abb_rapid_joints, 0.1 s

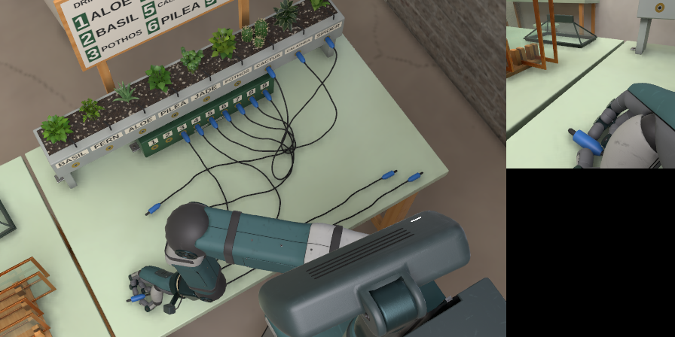R joints -48 84 103 -60 54, 378 406 -3, -8 64 -77, 99 14 2, 6, tips 18 31 106, 18 61 108, 7 43 74. Torso joints 781. Base. Camera -135 363 1684, 36 -20 -91, -50 -87 -1
MoveAbsJ [-47.9,84.2,103.2,-60.4,53.7], vmax, fine, tool0;
g_MoveTo 6.1;
Set_thumb [18.3,31.2,106.4];
Set_index [17.9,61.5,107.9];
Set_middle [6.5,43.2,73.9];
Set_torso [781.4];
Set_base [0.0,0.0,0.0];

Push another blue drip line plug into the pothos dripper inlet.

MoveAbsJ [-47.9,84.4,103.0,-60.4,53.6], vmax, fine, tool0;
g_MoveTo 2.5;
Set_thumb [17.4,31.8,106.5];
Set_index [17.9,56.4,107.9];
Set_middle [6.5,43.1,73.9];
Set_base [0.2,0.0,0.0];
